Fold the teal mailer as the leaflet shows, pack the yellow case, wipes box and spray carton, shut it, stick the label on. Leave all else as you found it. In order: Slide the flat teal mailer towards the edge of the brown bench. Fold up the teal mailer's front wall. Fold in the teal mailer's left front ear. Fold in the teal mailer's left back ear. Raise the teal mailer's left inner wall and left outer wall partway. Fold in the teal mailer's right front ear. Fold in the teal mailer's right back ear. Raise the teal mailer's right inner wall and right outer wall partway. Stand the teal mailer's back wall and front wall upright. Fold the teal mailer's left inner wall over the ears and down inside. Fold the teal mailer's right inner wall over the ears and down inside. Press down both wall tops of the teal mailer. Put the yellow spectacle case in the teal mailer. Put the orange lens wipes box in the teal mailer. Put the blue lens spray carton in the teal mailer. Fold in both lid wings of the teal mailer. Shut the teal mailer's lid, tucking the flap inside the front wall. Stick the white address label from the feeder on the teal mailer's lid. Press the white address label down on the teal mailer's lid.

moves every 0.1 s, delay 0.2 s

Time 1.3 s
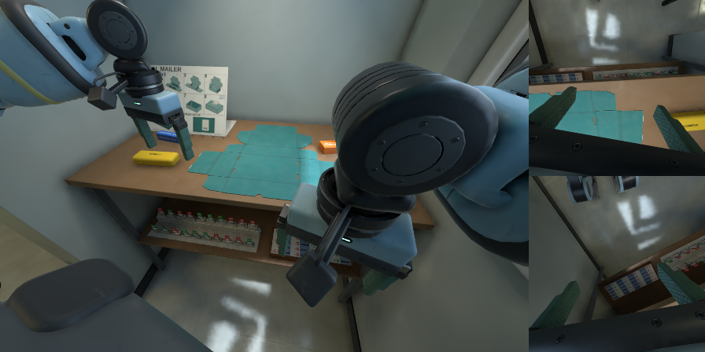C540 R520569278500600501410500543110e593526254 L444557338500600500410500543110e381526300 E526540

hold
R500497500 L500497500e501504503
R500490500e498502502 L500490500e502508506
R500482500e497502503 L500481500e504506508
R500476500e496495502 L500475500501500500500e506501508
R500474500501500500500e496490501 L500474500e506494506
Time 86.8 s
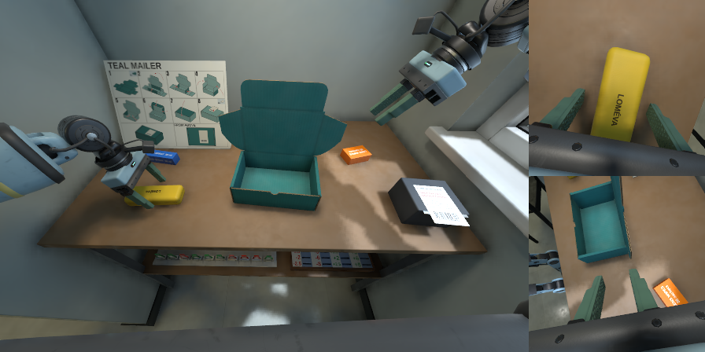C549 R564556344446584506511500599035e625522270 L420610328526597501504500400089e369552259 E498549

hold
L500500500500500500495
hold
L500500500500500500495
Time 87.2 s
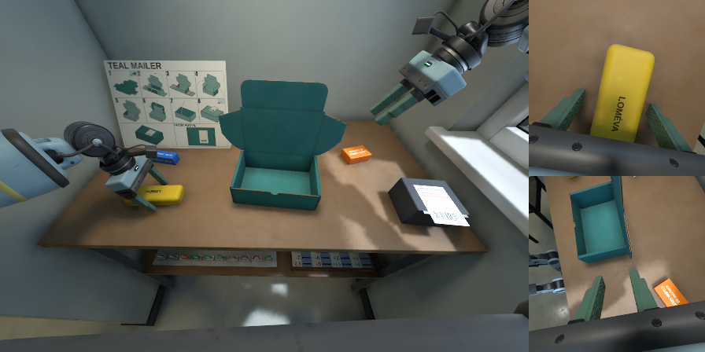C549 R564556344446584506511500599035e625522270 L420612328526597501504500400089e369553259 E498549

hold
L500500500500500500495
L500500500
L500500500500500500495
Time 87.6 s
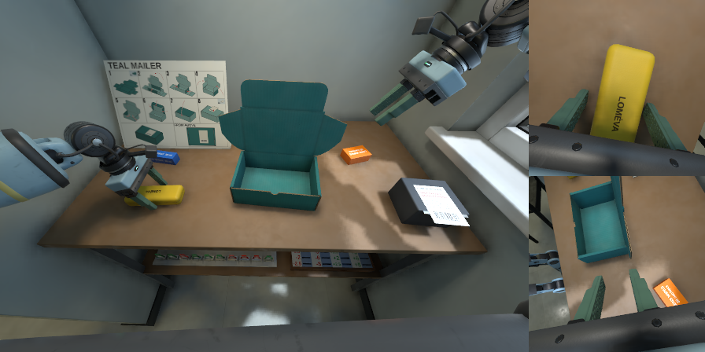C549 R564556344446584506511500599035e625522270 L420612328526597501504500400074e369553259 E498549

hold
L500500500500500500495
hold
L500500500500500500495
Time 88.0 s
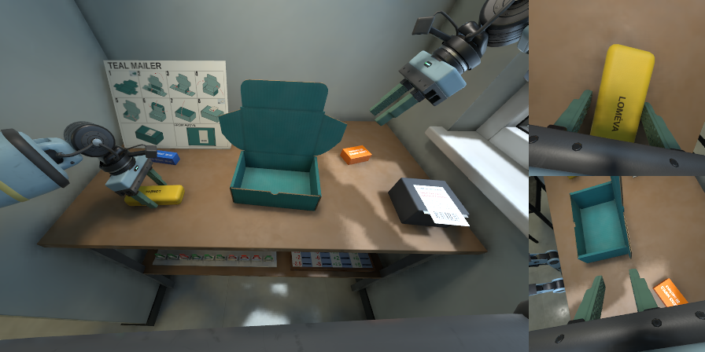C549 R564556344446584506511500599035e625522270 L420612328526597501504500400069e369553259 E498549

hold
L500500500500500500495
hold
hold
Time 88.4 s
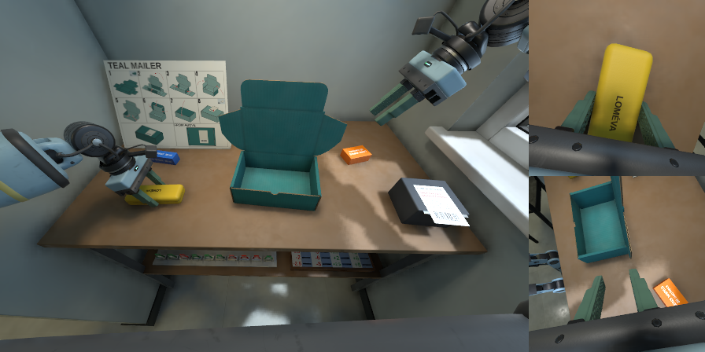C549 R564556344446584506511500599035e625522270 L420612328526597501504500400059e369553259 E498549

hold
L500474500
L501447500
L505434501
L512440501e505478509
L531456502500501500500e512481517
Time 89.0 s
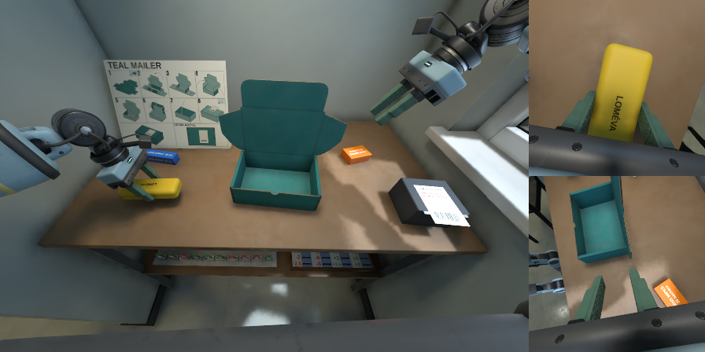C549 R564556344446584506511500599035e625522270 L420601328526597501504500400058e369550259 E498549

L549473502500502500500
L559489503500503500500
L562499503500503500500
L563503503500503500500
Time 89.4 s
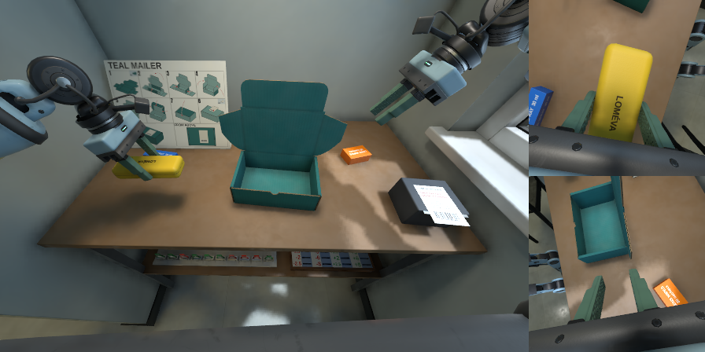C549 R564556344446584506511500599035e625522270 L433582328526597501502500400058e374542266 E498549

L564503502500503499500e535498529
L564503503501503499500e540496529
L563503503501503500500
L563503502500503500500
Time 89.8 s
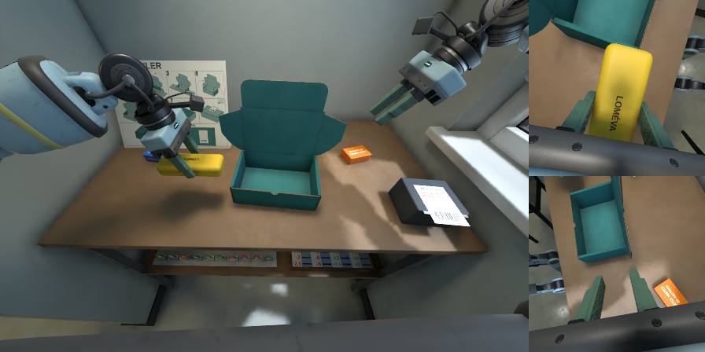C549 R564556344446584506511500599035e625522270 L460582329526597499498500400058e388542280 E498549

L563503502500503500500
L563503502500503500500
L563503503501503499500
L563503503501503499500
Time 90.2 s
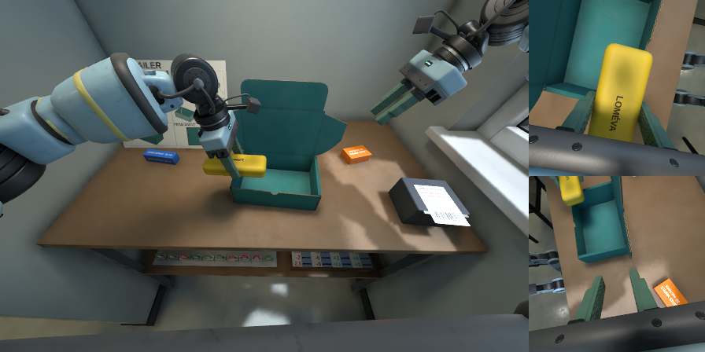C549 R564556344446584506511500599035e625522270 L487583330525597498493500400058e408541291 E498549

L558503502500503500500
L536501501
L513500501
L499499501
